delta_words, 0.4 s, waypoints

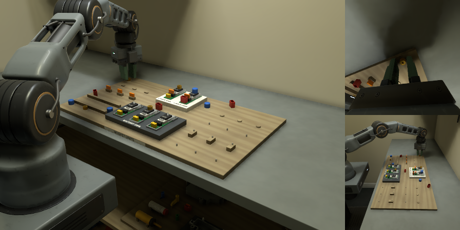R -166 392 1164, 0 100 0, 81 0 59, 22. Base. Camera 426, -1 43 90, 100 2 0

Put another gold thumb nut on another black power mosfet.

R down 8 cw 1 B500500500
